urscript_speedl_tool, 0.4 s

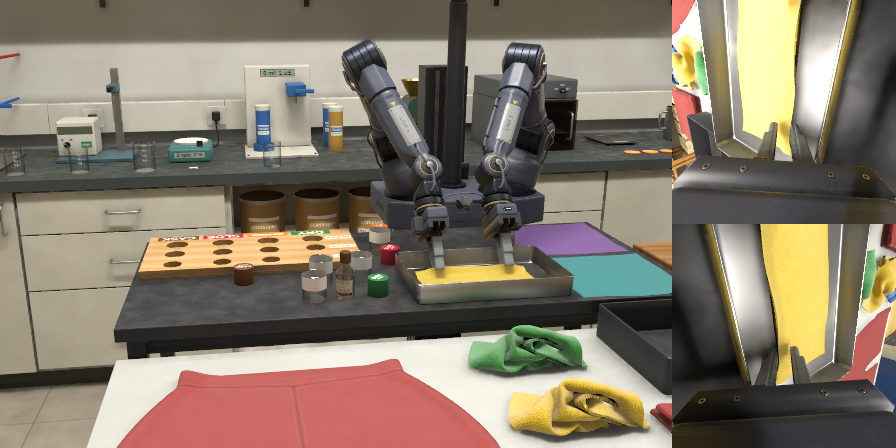R 221 525 1474, 8 82 -57, 11 -57 -81, 18. L 377 525 1497, 7 82 -57, -11 57 81, 18. Base. Camera 550, 0 28 96, 100 1 0

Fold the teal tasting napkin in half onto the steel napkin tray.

speedl(in_tool([0.000, -0.006, -0.039, 0.00, 0.00, 0.00]), a=5) # right
rq_move(230) # right
speedl(in_tool([0.000, 0.004, -0.038, -0.01, -0.01, -0.01]), a=5) # left
rq_move(230) # left
set_base([0.000, 0.000, 0.000])
